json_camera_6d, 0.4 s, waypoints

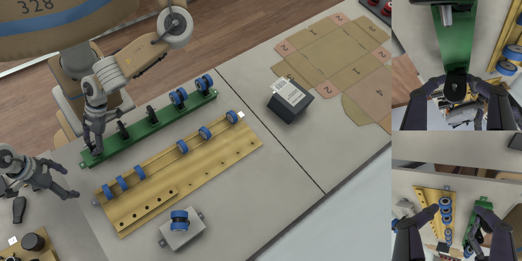R -354 145 838, 31 37 88, -59 -65 48, 70, tips 0 -44 146, 0 43 147. L -329 54 950, -28 75 60, 59 63 -51, 31, tips 0 24 144, 0 -24 145. Base. Camera 942, 9 -46 -88
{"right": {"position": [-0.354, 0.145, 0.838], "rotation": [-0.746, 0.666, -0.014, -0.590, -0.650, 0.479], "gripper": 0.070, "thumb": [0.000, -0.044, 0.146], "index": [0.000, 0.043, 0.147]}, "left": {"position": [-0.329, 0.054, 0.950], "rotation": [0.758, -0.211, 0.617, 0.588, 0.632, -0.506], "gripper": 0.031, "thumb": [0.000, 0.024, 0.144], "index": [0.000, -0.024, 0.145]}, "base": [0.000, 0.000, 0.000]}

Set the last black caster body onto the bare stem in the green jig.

{"right": {"position": [-0.355, 0.147, 0.837], "rotation": [-0.746, 0.666, -0.014, -0.590, -0.651, 0.478], "gripper": 0.070, "thumb": [0.000, -0.043, 0.146], "index": [0.000, 0.043, 0.147]}, "left": {"position": [-0.328, 0.054, 0.951], "rotation": [0.763, -0.219, 0.608, 0.586, 0.632, -0.508], "gripper": 0.016, "thumb": [0.000, -0.007, 0.131], "index": [0.000, 0.020, 0.122]}, "base": [0.000, 0.000, 0.000]}
